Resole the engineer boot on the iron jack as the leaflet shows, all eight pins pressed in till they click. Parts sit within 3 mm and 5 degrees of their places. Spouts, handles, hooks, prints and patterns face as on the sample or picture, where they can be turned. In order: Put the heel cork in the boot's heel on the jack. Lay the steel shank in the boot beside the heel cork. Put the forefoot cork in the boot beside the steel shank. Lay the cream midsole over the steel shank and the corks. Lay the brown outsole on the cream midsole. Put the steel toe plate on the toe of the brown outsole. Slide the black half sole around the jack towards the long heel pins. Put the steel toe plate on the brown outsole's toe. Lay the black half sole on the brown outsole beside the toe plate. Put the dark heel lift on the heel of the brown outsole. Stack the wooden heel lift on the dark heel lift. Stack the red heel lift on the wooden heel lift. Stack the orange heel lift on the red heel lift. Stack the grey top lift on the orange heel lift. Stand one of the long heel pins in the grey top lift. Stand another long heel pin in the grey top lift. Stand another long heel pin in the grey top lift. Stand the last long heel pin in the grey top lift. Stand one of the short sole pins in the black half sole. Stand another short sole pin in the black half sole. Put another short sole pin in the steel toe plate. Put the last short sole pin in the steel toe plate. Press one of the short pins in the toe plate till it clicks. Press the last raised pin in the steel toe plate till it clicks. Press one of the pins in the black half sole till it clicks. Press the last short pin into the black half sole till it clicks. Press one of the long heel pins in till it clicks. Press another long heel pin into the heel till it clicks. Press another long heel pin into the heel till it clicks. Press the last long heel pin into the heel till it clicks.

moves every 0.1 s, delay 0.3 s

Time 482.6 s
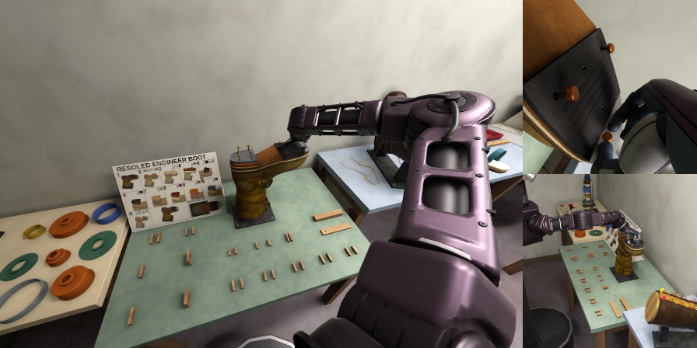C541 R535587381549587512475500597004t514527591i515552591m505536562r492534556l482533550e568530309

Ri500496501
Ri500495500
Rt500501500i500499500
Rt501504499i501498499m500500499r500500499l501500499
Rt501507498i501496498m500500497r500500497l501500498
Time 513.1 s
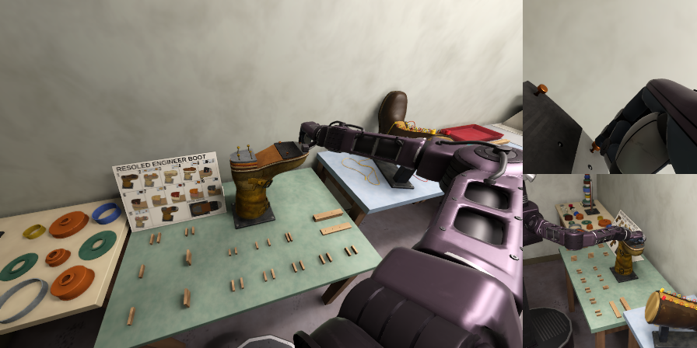C541 R534583391487585552479447582000t518537567i515538604m505537563r491534556l481532550e587547297

Ri499502501
R499501500i499503501
hold
hold
Ri500499500
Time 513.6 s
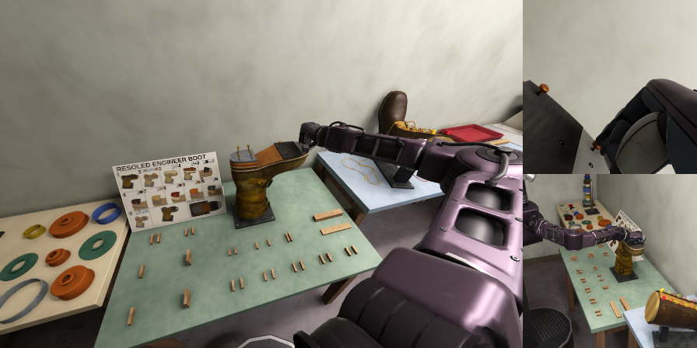C541 R535583390487585551479447582000t518537567i514540605m505537563r491534556l481532550e587547297

hold
Ri500498499
R499498499
R499496500
R499496501i500497499
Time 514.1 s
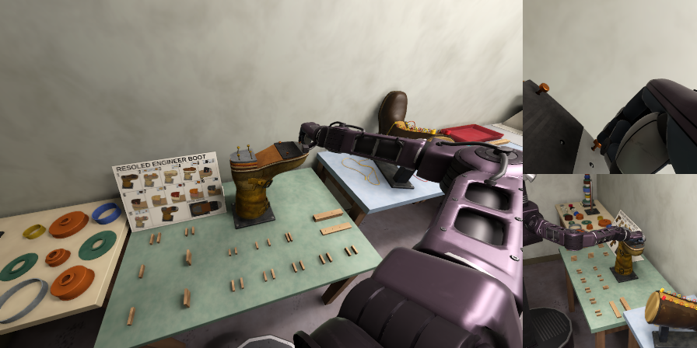C541 R535583390487585551479447582000t518537567i514543605m505537563r491534556l481532550e587547297

R499498503i500499500
R498501502
R498503501
R499503498
R500503497
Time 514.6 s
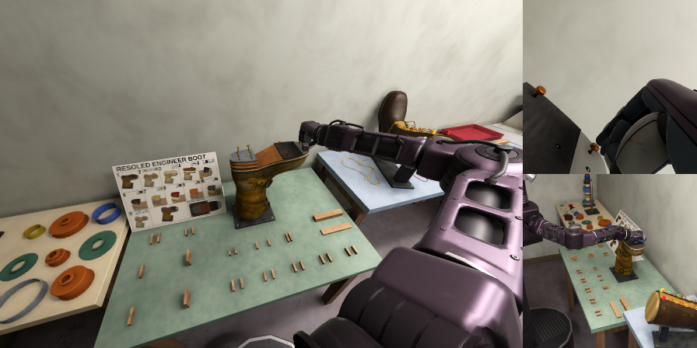C541 R534582391487585551479447582000t518537567i514540604m505537563r491534556l481532550e586546297

R500502497
R500502498
Ri501497499
Ri501496499
hold
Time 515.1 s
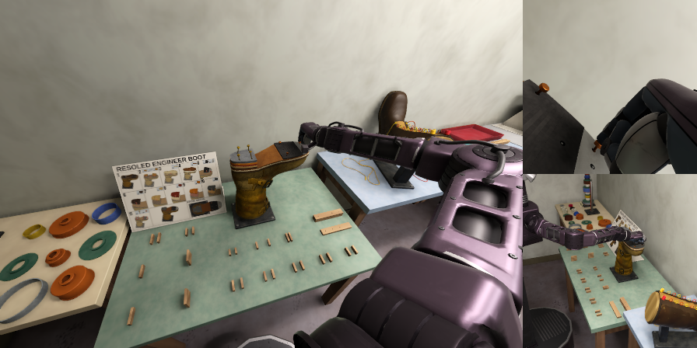C541 R534584391487585551479447582000t518537567i514543605m505537563r491534556l481532550e586546298

hold
Ri500494498
hold
Ri501494498
R500502497i501494498
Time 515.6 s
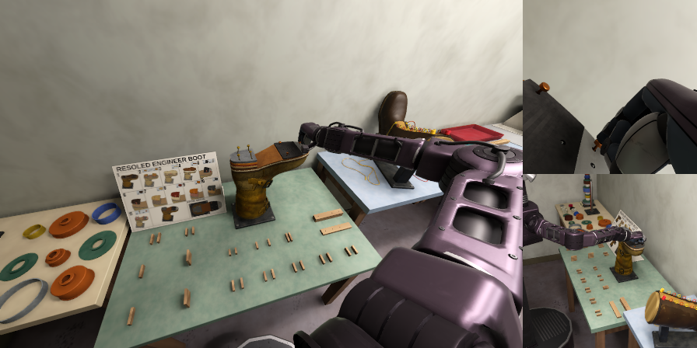C541 R534584391487585552479447582000t518537567i514543606m505537563r491534556l481532550e587547297

R500504496i501494498
R500505497i501494498
R500506499i501494498
hold
hold
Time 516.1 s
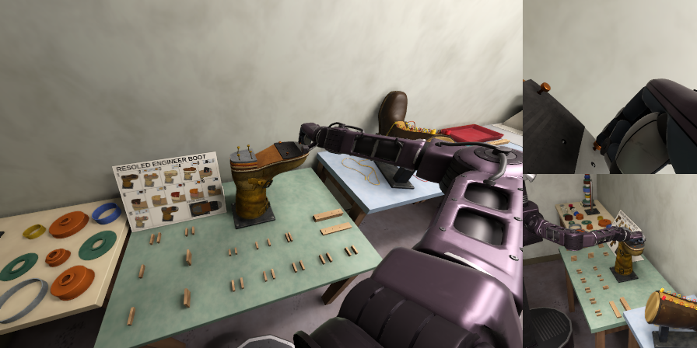C541 R534584390487585552479447582000t518537567i514541605m505537563r491534556l481532550e587547297

hold
R500508499
R499513499i501494498
hold
R500512500
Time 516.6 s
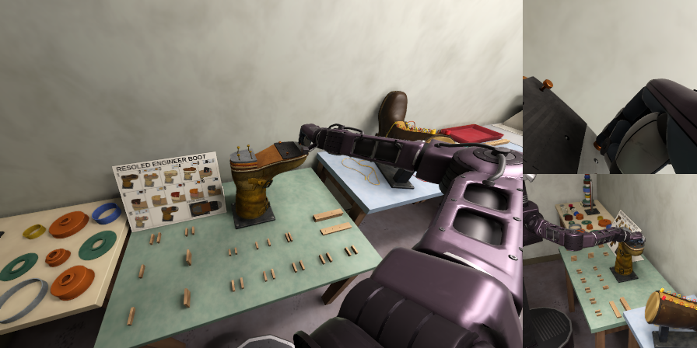C541 R535585390487585552479447582000t518537567i514541605m505537563r491534556l481532550e587547297

hold
Ri502490496
hold
R500506502i502489496
R500497502i502487495
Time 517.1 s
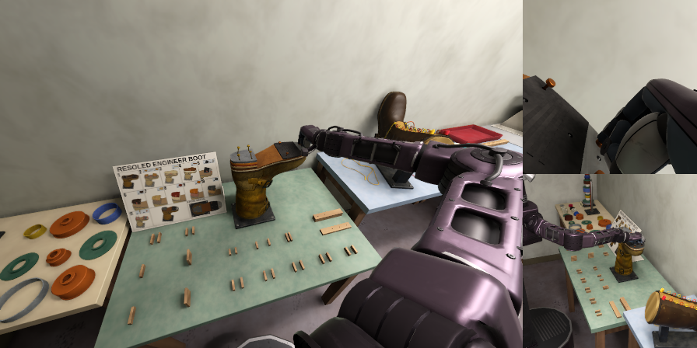C541 R534585391486584553479445581000t518537567i514543606m505537563r491534556l481532550e587548298

R496488497
R490482488
R484482478i500499499
R479490471i500502501
R477498468i499504502
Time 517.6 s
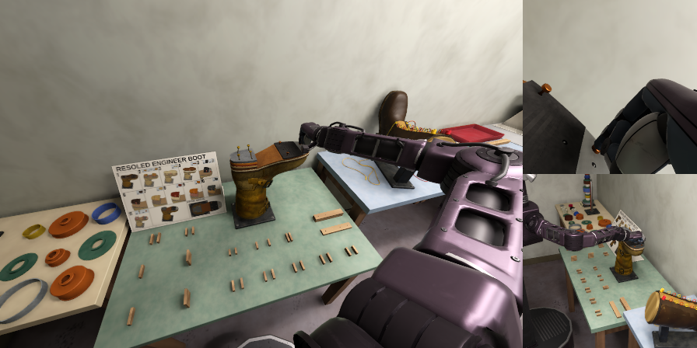C541 R534582389487585551479447582000t518537567i516534602m505537563r491534556l481532550e587547296

R477501469i499505502
R480501473
R484500479500500500500i500502501
R489500486i499503501
Ri500501501
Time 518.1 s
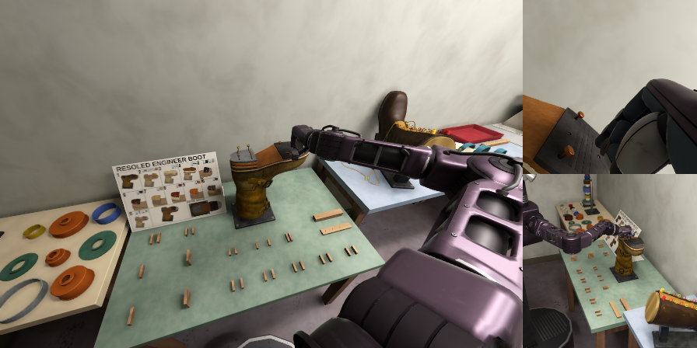C541 R523579375487585552479447582000t518537567i515538604m505537563r491534556l481532550e589550294

Ri500501500
Ri500501500
hold
hold
hold
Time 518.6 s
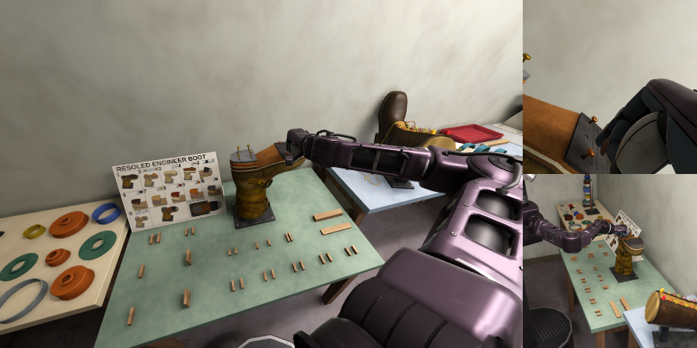C541 R520579371487585552479447582000t518537567i515539604m505537563r491534556l481532550e589549294

hold
R499500500
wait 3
R500503501
R502507502
R500509501
R498510499
R497510498
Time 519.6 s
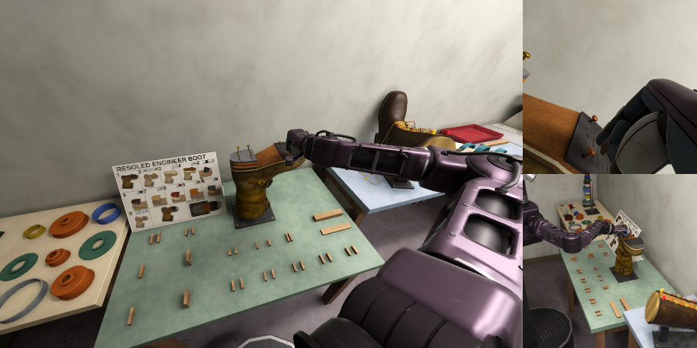C541 R520580371487585551479447582000t518537567i515540604m505537563r491534556l481532550e589549295

R497510498i499503501
R498512498i499502501
R499513499i501494499
R499512500i502490497
Ri502489497
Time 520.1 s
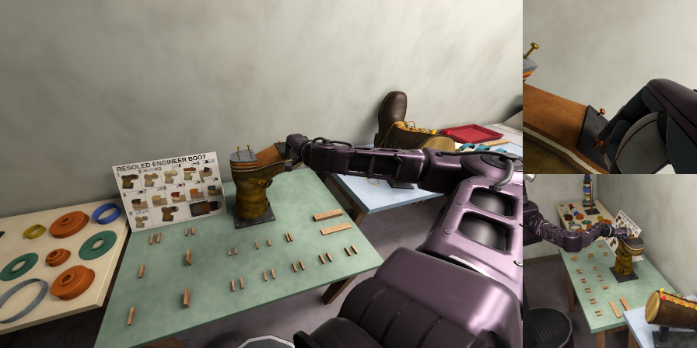C541 R520584371487584552479446582000t518537567i513546606m505537563r491534556l481532550e589549296

Ri502487496
Ri502486496
Ri502485496
R500513501i503485495
R500515501i503484495
R500517501i503483494
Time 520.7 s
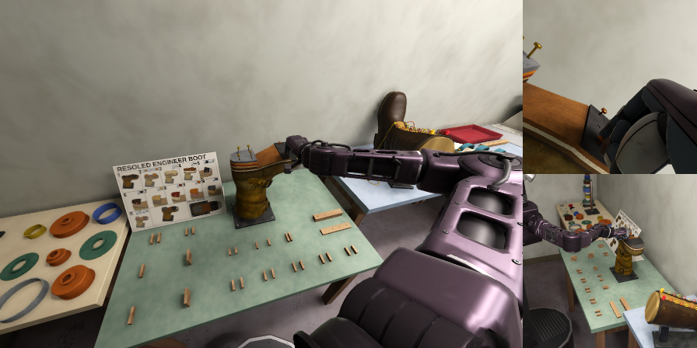C541 R520585371486584553479445581000t518537567i513549607m505537563r491534556l481532550e588549296

Ri502481494
Ri502479493
Ri504478492
hold
hold
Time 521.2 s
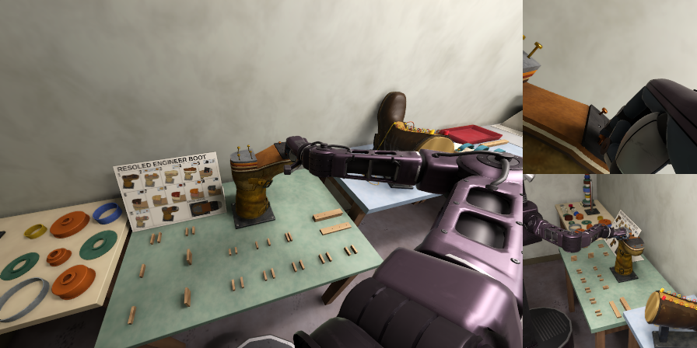C541 R519585372486583554479444580000t518537567i513550607m505537563r491534556l481532550e588549297

hold
R501519501i504479492
R502521501i504478492
R502521501i505477491
Ri505475490
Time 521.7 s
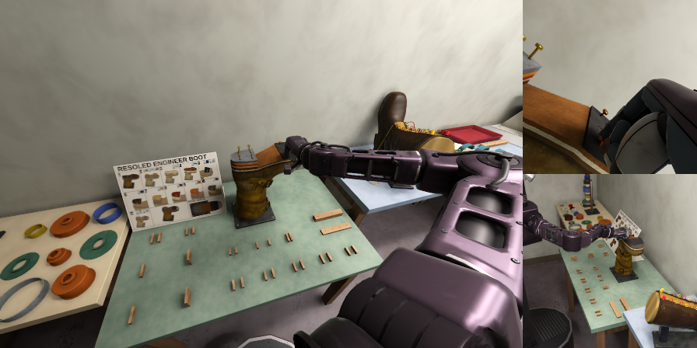C541 R519585372486583554479444580000t518537567i513548607m505537563r491534556l481532550e589549297

Ri505474490
hold
Ri505474490
R502517502i505473489
R501510502
R501503503i506473489
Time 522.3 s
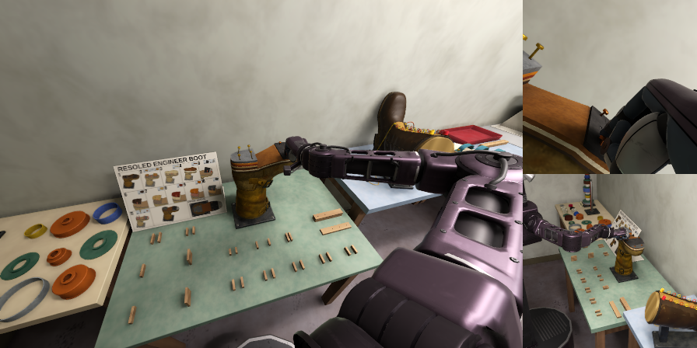C541 R519585372486582555479443580000t518537567i513549607m505537563r491534556l481532550e588549298

R500497503i506473488
R499492503i505479489
R497486502i505481489
R497486501i502491495
Ri500502501
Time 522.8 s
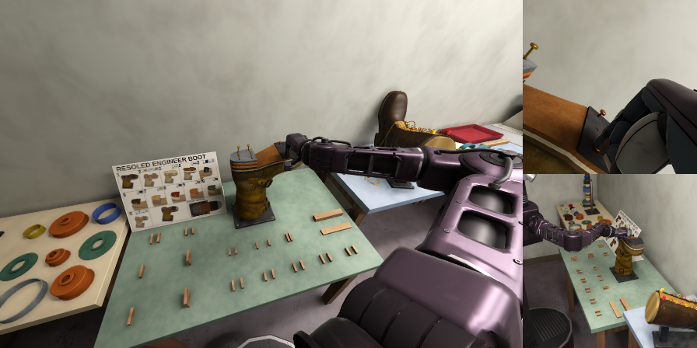C541 R519583372487585552479447582000t518536568i516534602m505537563r491534556l481532550e588548296

Ri499505502
Ri499505502
R499500499
R498500500i500502501
R496500509
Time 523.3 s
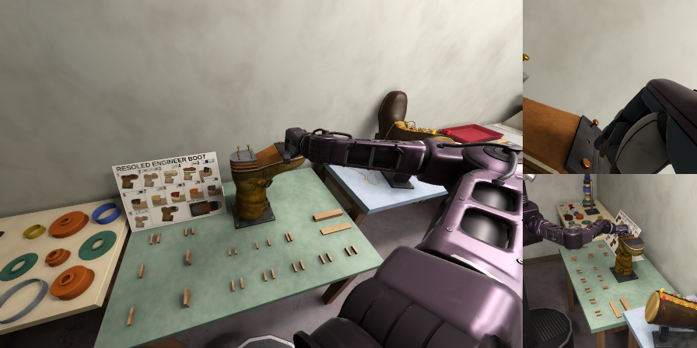C541 R519580373487585551479447582000t518536568i515535603m505537563r491534556l481532550e587545296

R495499519
R493499529i499502501
R491499534
R491499530
R493499521
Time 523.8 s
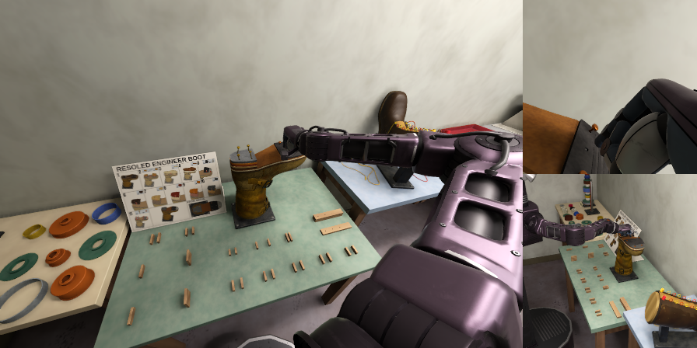C541 R518580378487585551479447582000t518537567i515538604m505537563r491534556l481532550e584542299

R497498510
hold
hold
hold
hold
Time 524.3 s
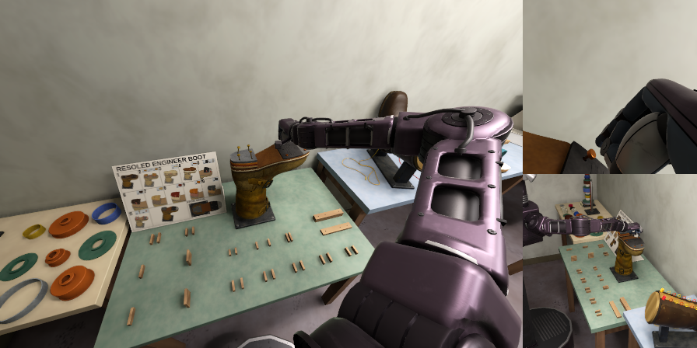C541 R515579390487585551479447582000t518537567i515539604m505537563r491534556l481532550e575535306

hold
hold
hold
R500500499
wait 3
R500503499
R501507499
R500509499
R499510499
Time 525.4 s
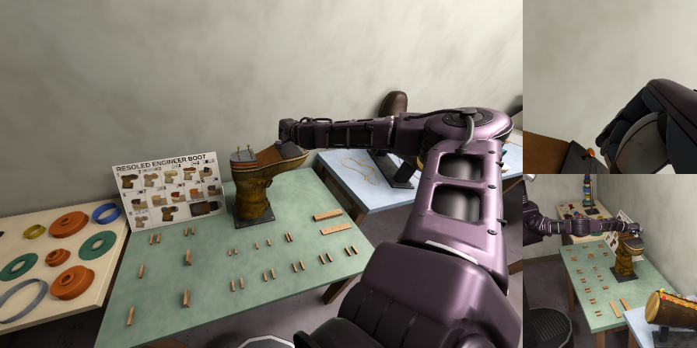C541 R515579390487585551479447582000t518537567i515539604m505537563r491534556l481532550e575535306

R498509499
R499510498i500502501
R499508499
R499507500499500499500
Ri500498499
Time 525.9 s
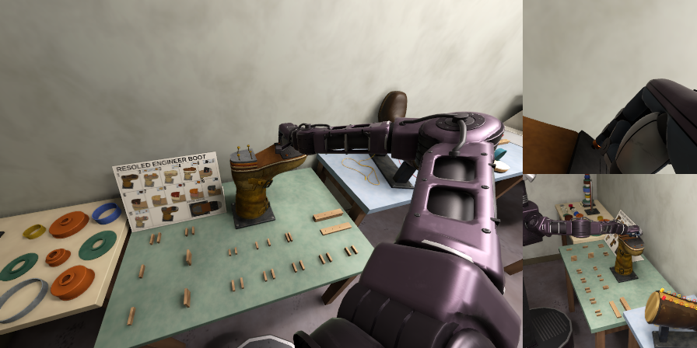C541 R515583390487584552479446582000t518537567i514540605m505537563r491534556l481532550e575537307

hold
hold
R500503500i500497499
R500505500
R500510500
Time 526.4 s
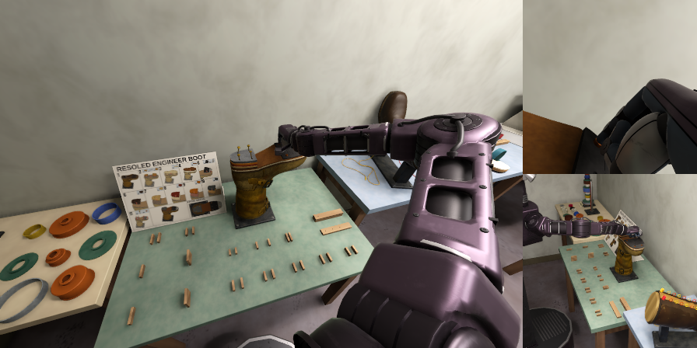C541 R515585390487585552479447582000t518537567i514542605m505537563r491534556l481532550e575538307

R500512500
Ri501496499
Ri501494498
Ri501492498
Ri501494498
R500509502i501494498
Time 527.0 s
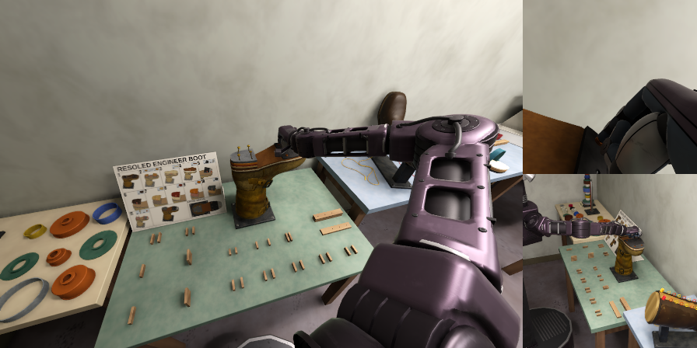C541 R515585390487584553479446581000t518537567i514544606m505537563r491534556l481532550e575539308

R500500502i501494498
R500488501i501493498
R496475497i501494498
R490466490i500498499
R480475480i500501500
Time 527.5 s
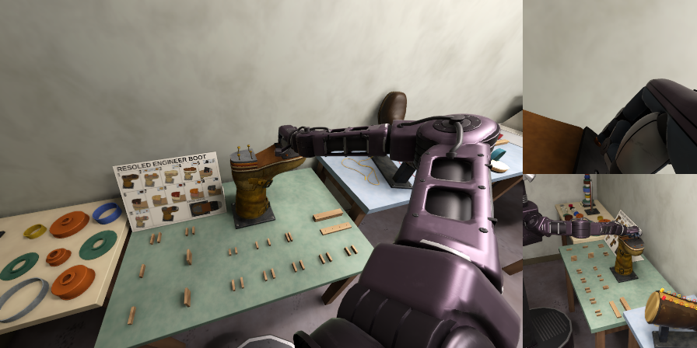C541 R515584390487584552479446582000t518537567i514541605m505537563r491534556l481532550e575538307

R471490473
R467499470i499504501
R467501469
R467501469
R468501469i500501501
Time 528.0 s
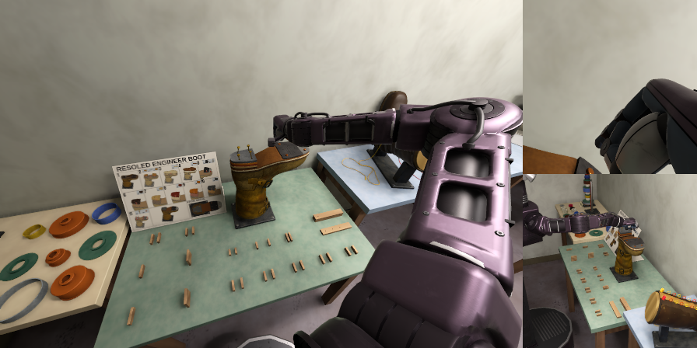C541 R508574383487585551478447582000t518537567i515537604m505537563r491534556l481532550e574531306

R474501475
R481500482
R489500490i500501500
hold
hold
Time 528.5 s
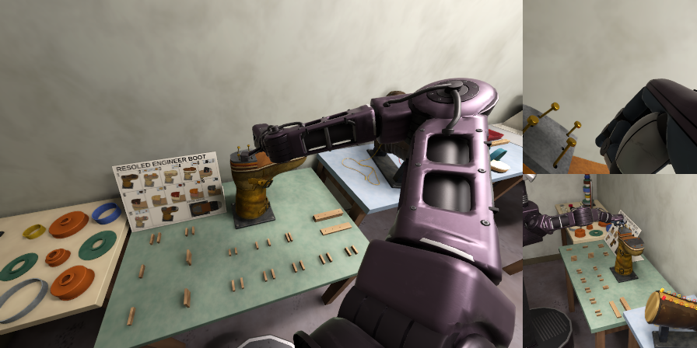C541 R492575368488585551479447582000t518537567i515539604m505537563r491534556l481532550e565526309

Ri500499500
hold
R498500501i500499500
R496503503i500501500
R495506504
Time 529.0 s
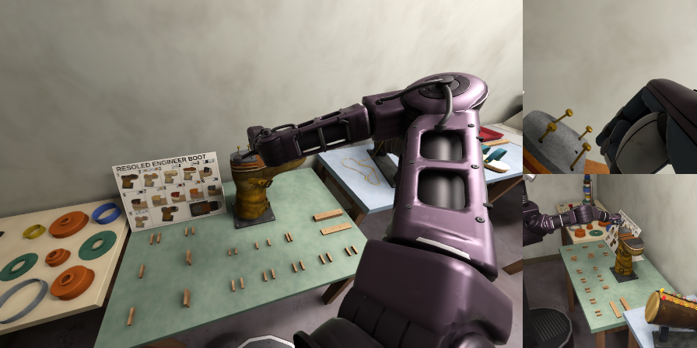C541 R490575366487585551479447582000t518537567i515540604m505537563r491534556l481532550e562525310

R496508503500500501500
R500507499
R504505496
R505505494
R503507495
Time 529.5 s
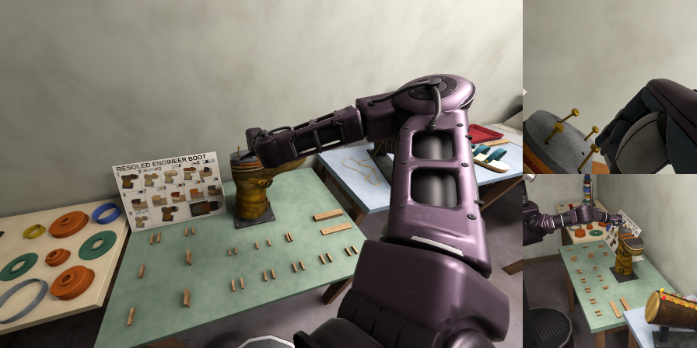C541 R488577367487585551479447582000t518537567i515538604m505537563r491534556l481532550e560526312

R501508498
Ri499502501
hold
hold
R499501499
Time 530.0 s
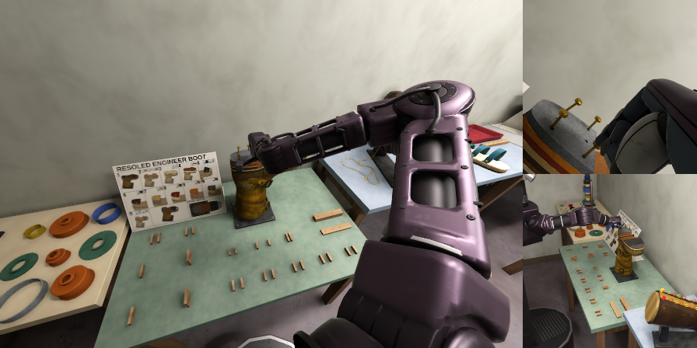C541 R490580366486585551479447582000t518537567i515539604m505537563r491534556l481532550e562528312

R499502499
R499507499
R499512499
R499516500i500498499
R499519500
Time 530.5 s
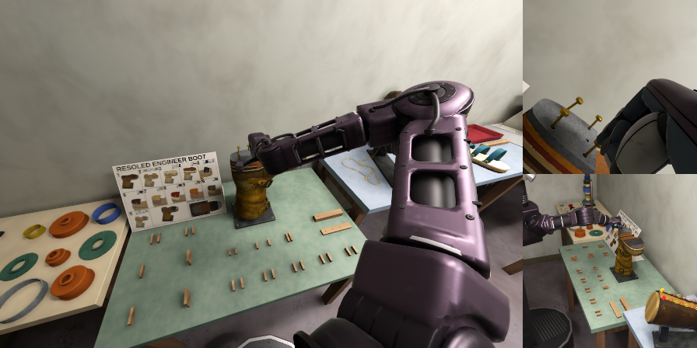C541 R490580366486585551479447582000t518537567i514541605m505537563r491534556l481532550e562528312

R500518501i500495499
Ri501494498
hold
hold
Ri501494498
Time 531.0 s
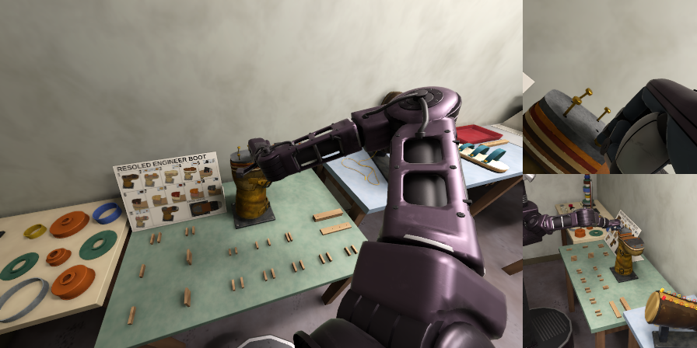C541 R490584366486584552479446582000t518537567i514542605m505537563r491534556l481532550e561530314

R500504501i501492497
R500497501
R499488502i501495498
R498478505i501495498
R496473510i499502501
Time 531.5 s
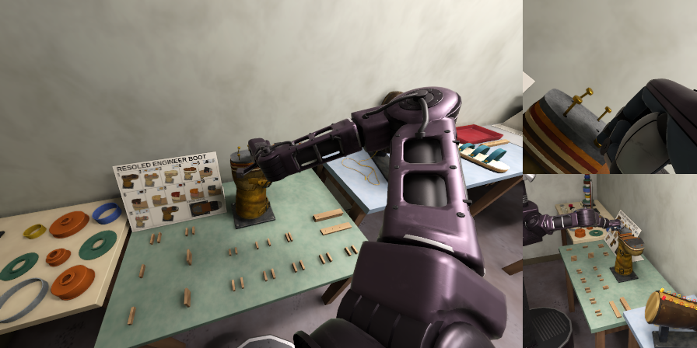C541 R490584366486584552479446582000t518537567i514541605m505537563r491534556l481532550e561530314

R492481519i499504502
R490493527
R491500525
R494501519
R497499509
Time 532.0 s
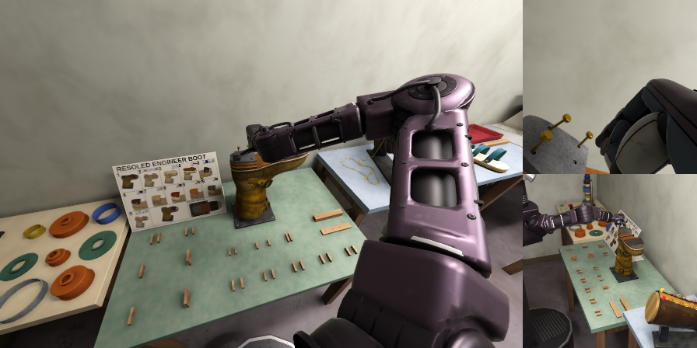C541 R488575372487585551479447582000t518537567i515539604m505537563r491534556l481532550e560526312

hold
hold
hold
hold
R499504499
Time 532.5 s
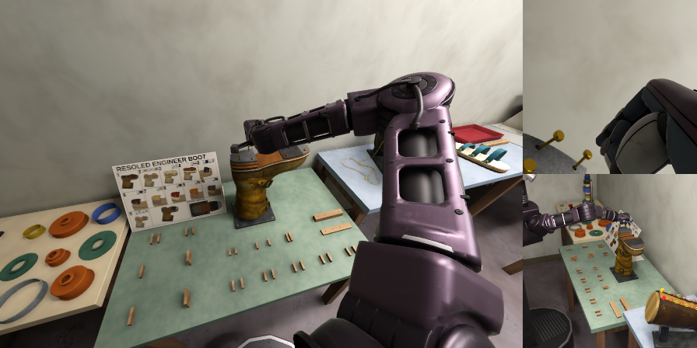C541 R486576379487585551479447582000t518537567i515540604m505537563r491534556l481532550e555526314

R499508499
R499510499501500499500
R499509498
R500509498
R501509498
hold
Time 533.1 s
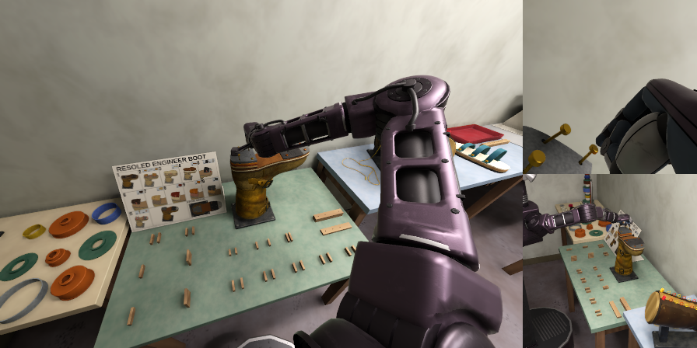C541 R486578379487585551479447582000t518537567i515540604m505537563r491534556l481532550e555527315

hold
hold
R500509500i501497499
R500513500
R500516500i501496499
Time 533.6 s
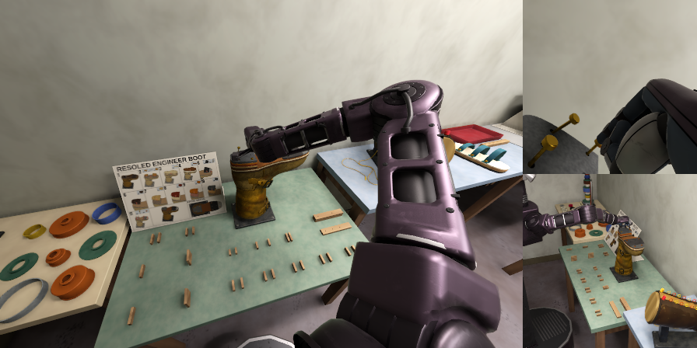C541 R486581379487584552479446582000t518537567i514542605m505537563r491534556l481532550e555529316

R499513500i500498499
hold
R500506499i500497499
Ri501494498
hold
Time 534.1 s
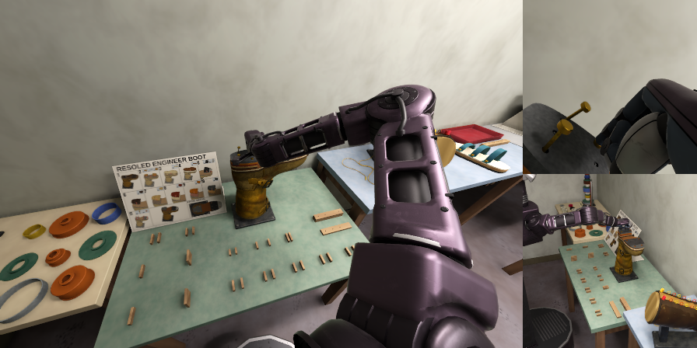C541 R486585379487584552479446581000t518537567i515541605m505537563r491534556l481532550e554531316

Ri501495498
R500500501i501495498
R500490501
R498480496i501493497
R494472488i500497499
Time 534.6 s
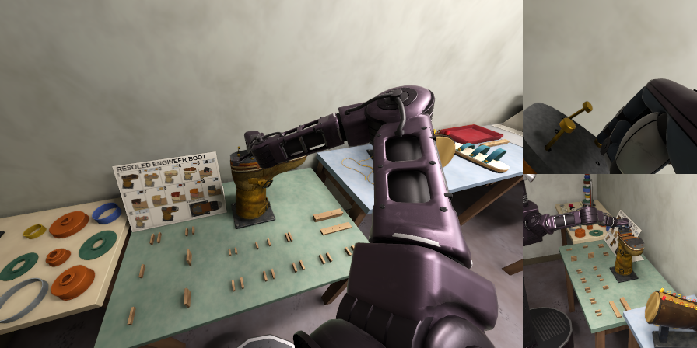C541 R486585379487584552479446581000t518537567i514542605m505537563r491534556l481532550e554531317

R489476478i500500501
R485488470e492486497
R484498469i499503501
R487501475i500501500
R492500484
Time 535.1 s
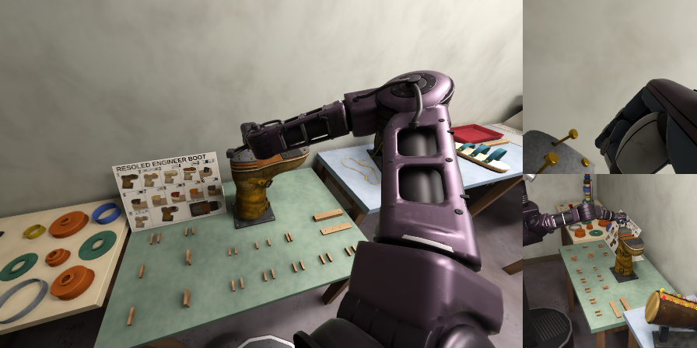C541 R483575373487585552479447582000t518537567i515538604m505537563r491534556l481532550e555525314

Ri500501501
R498500497
hold
Ri499502501
hold
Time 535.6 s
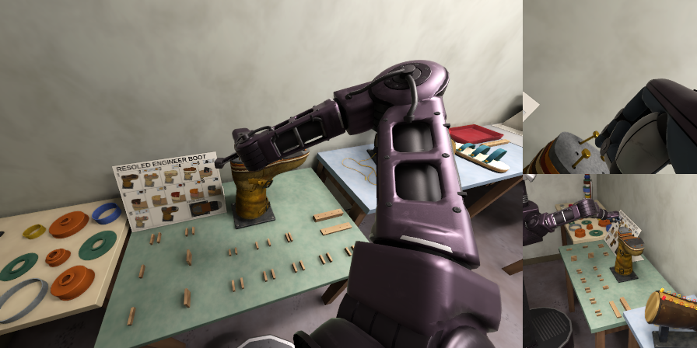C541 R479576364487585552479447582000t518537567i515538604m505537563r491534556l481532550e551522314

R499503501
R499507502499500501500
R499510501
R499510499
R500510498
R501509497
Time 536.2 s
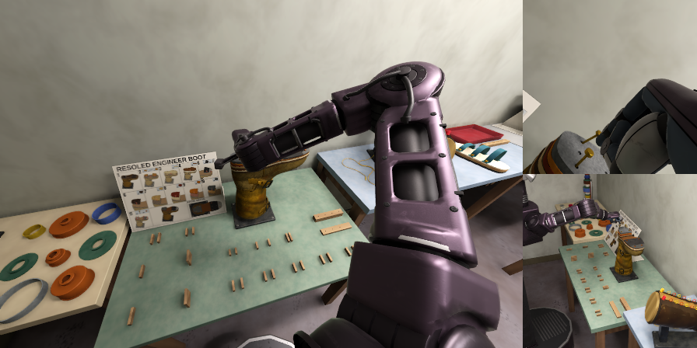C541 R479577365487585551479447582000t518537567i514540605m505537563r491534556l481532550e550523315

R501507498
hold
Ri500498499
R500504500
hold
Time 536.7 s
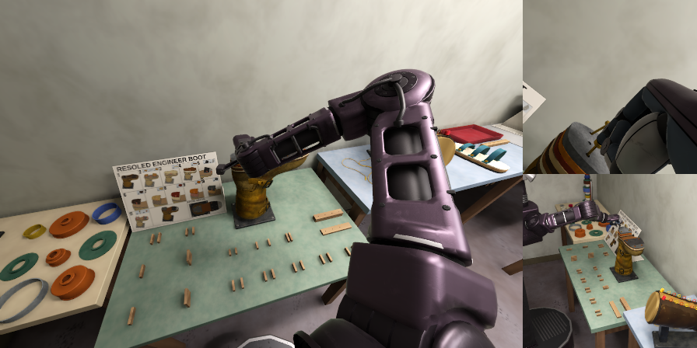C541 R479581365486585551479447582000t518537567i514542605m505537563r491534556l481532550e550525316

R500506500i500497499
R500510500
R500514500
R500515500
R499512499i500498499
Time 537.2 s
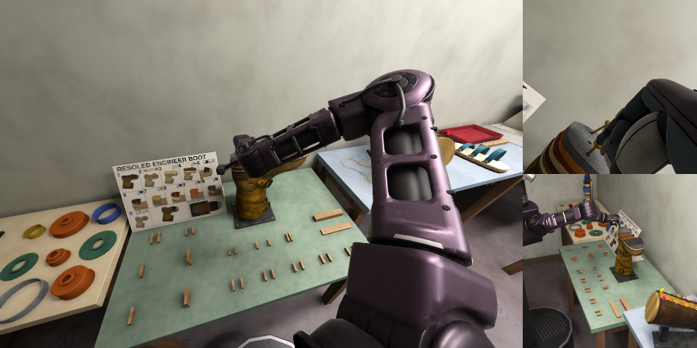C541 R479581365486585552479447582000t518537567i514541605m505537563r491534556l481532550e550525316

R499508499
hold
hold
R500497499i501497499
R500488500
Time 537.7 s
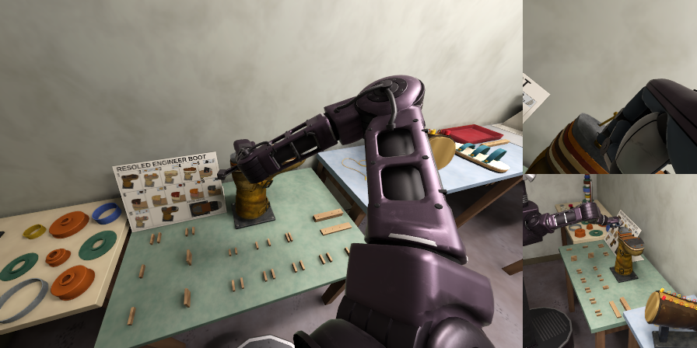C541 R479585365486585552479447582000t518537567i514541605m505537563r491534556l481532550e549527317

R499476501
R498469503
R495477512
R492489522i499501500
R492498524
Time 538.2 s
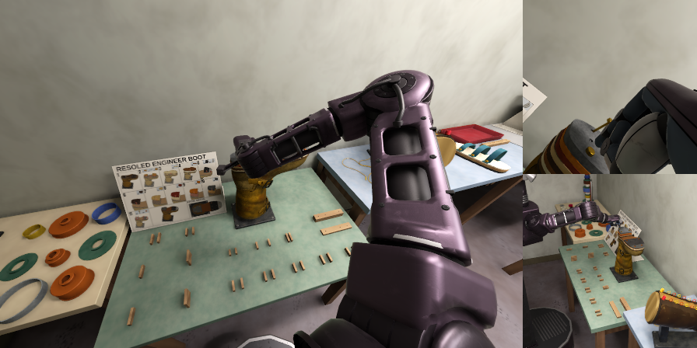C541 R479580365487585551479447582000t518537567i515538604m505537563r491534556l481532550e550524315

R494500517
R497500508
hold
hold
hold
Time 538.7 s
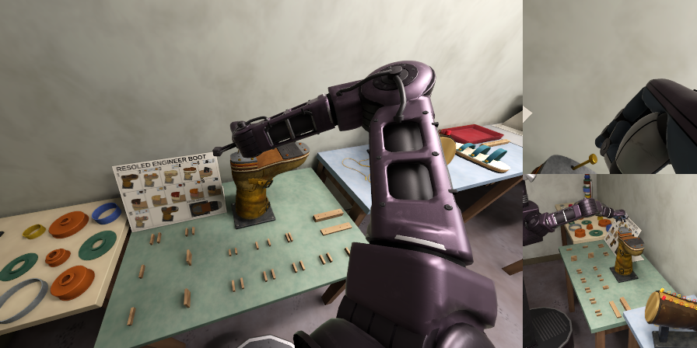C541 R476574374487585551479448583000t518537567i515538604m505537563r491534556l481532550e547522315

R503502498
R505504497501500500500
R506505496
R505506497
R502507498
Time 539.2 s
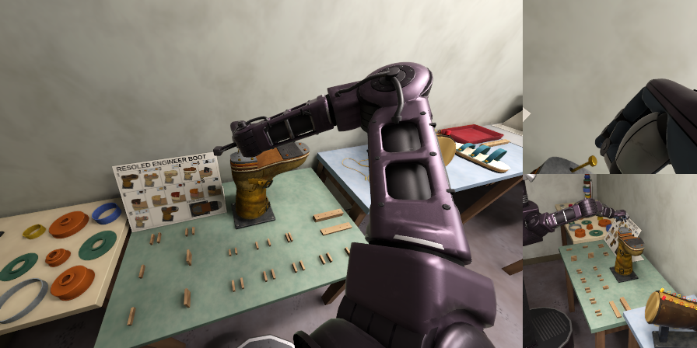C541 R477575375487585551479447582000t518537567i515538604m505537563r491534556l481532550e547523315

R498507499
R494504500
R492503501
R495505500500500499500i500502501
R498508500
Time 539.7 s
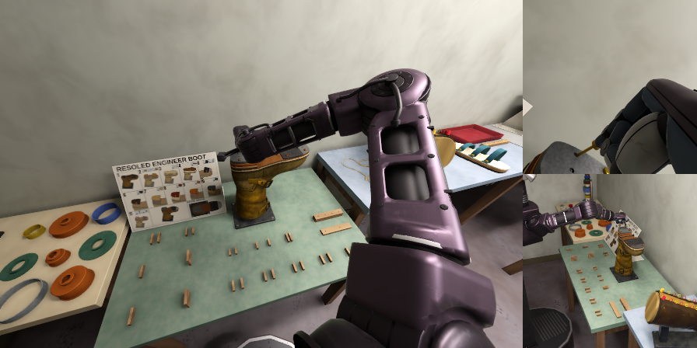C541 R478578374486585552479447582000t518537567i515538604m505537563r491534556l481532550e548525316

Ri500503501
Ri499503501
hold
hold
hold
